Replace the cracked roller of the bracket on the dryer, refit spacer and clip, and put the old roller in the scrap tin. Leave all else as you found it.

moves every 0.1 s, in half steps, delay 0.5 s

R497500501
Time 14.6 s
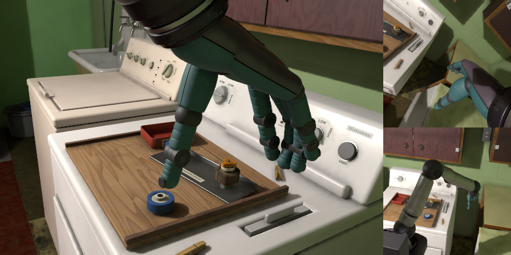C521 R511536323500600500588500547096t515488623i521606624m504606625r487607622l472604602e414440325

hold
Ri501500500r500489501l500498501
R497502498i502500500m501500500r500458494l502476507
Ri502500500m502500500r502437467l506446496
Rm502500500r503449447l507439468
Rr502477457l505461455
Rl501489465
Rr500500496l500500486
Rr500500498l500502495
Rr500500498l500501497 B504504500
Rr500500498 B512514500
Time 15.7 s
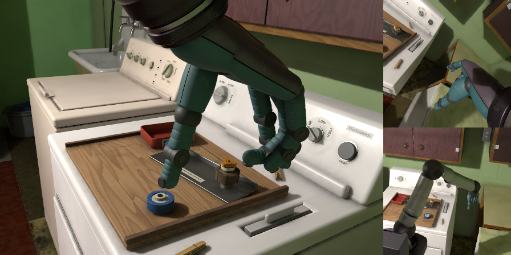C521 R511536323500600500588500547096t515488623i523606624m506606625r490540580l478541587e414440325

Rr500500498l501500498 B522526500
Rr500500498 B529533499
B529533499
Rr500501499 B523526500
Rr500501499 B511513500
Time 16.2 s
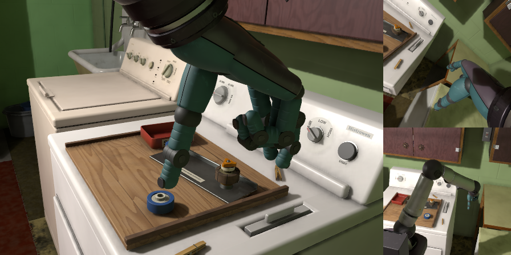C521 R511536323500600500588500547096t515488623i523606624m506606625r490540569l478539561e415440327

hold
hold
hold
hold
hold
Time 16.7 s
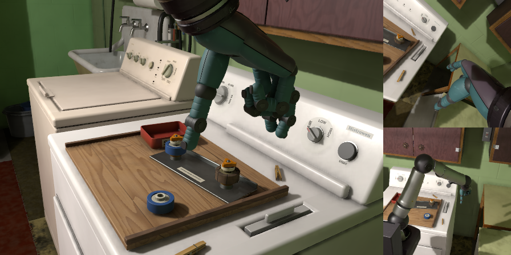C521 R516536345500600499588501547096t515488623i523606624m506606625r490540567l479539560e419440346

hold
hold
R497500498
hold
hold
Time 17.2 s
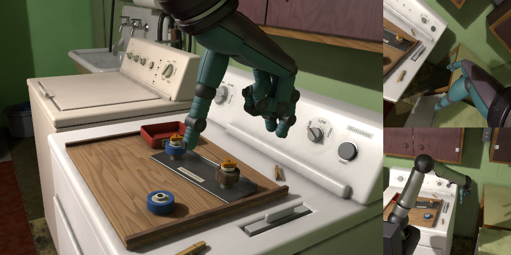C521 R515536343500600500588500547096t515488623i523606624m506606625r490540566l479539560e419440345

R499504513500496500500t500509501i500488501m500491500
R501506531500490500500t500512501i500485501m500488500
R505510560500478500500t500513501i501487500m500488500
R508514587500468500500t500512500i501491500m500488500
R511518612500460500500t500506500m500494500
R512524621500458500500t500505500i500496500m500495500
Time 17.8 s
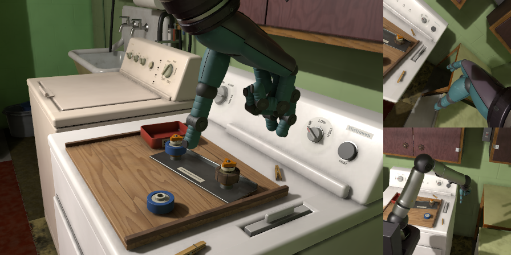C521 R515536343500600500588500547096t515488623i523605624m506606625r490540566l479539560e419440345

R512528626501456498500t500503500m500499500
R511534623501456498500t500510500i499496500m500495500r500500498l500500499
R512540617501456498500t500503500i500498500m500498500r500500499l500499500
R510548604500460500500t500499500i500501500m500498500
R506548575500468500500r500500501l500500501
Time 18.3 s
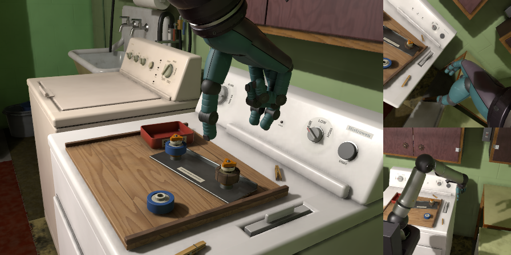C521 R518538359499600500577501563067t515505624i524586626m506589625r490540566l479539560e424443347

R502540545500478500500
R499524518501488498500
R497512505
hold
hold
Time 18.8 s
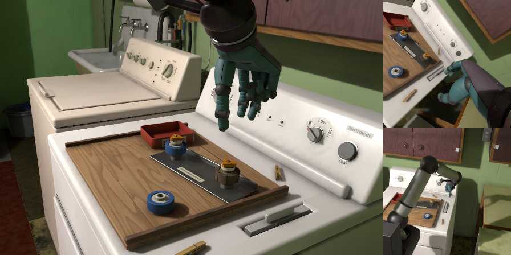C521 R521546384500600499554501584060t515510624i524584625m506585625r490540565l479539559e436450349

hold
hold
hold
R497502498
hold
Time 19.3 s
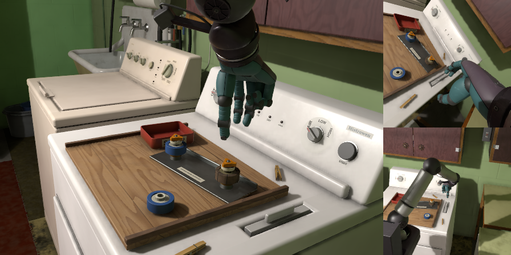C521 R521550388500600500547500588062t515508624i524585625m506585625r490540566l479539560e438452349

hold
R496502500
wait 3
R498500499
hold
hold
R498504512500502500500
R499510530500504500500
R505520560500510500500
R509530586500516500500
R511540607500520500500
R510548618500522500500
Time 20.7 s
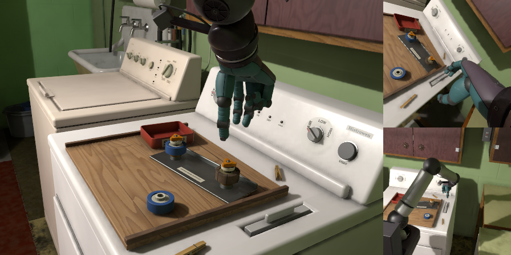C521 R521551388500600500548500588062t515508624i524585625m506585625r490540566l479539560e438452349

R511556619501522498500
R511564616501524498500
R511574607501524498500
R509584599500522500500
R505592576501522498500
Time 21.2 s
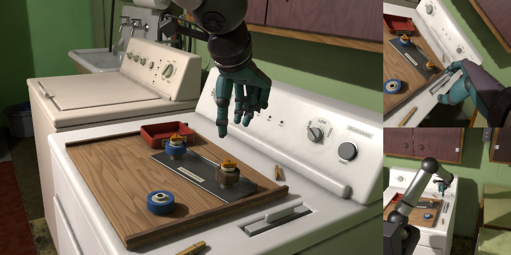C521 R523557406499600500557501582062t515508624i524585625m506585625r490540566l479539560e442455359

R502594554501518498500
R500578528501514498500
R501558510
R499532502
hold
